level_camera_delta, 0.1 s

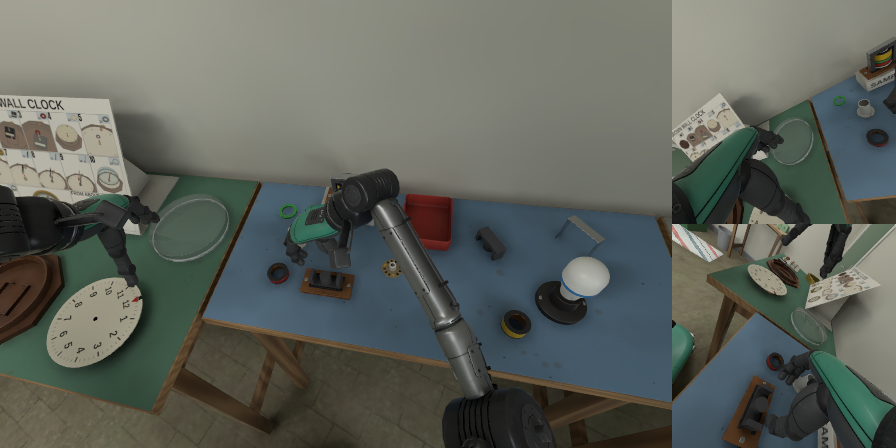R -93 549 339, 0 100 -1, -96 1 28, 50, tips 15 13 125, 24 78 125, 6 78 126, -10 41 66, -22 39 60. L -355 426 306, -1 100 0, 8 0 -100, 96, tips 15 12 123, 21 -106 124, 4 -106 125, -13 -107 122, -28 -104 102. Base. Camera 617, -8 79 61, 99 10 0

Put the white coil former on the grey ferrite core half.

R474485543501523499497t500498500i500499500m500498500r500500499l500500500 L500500500
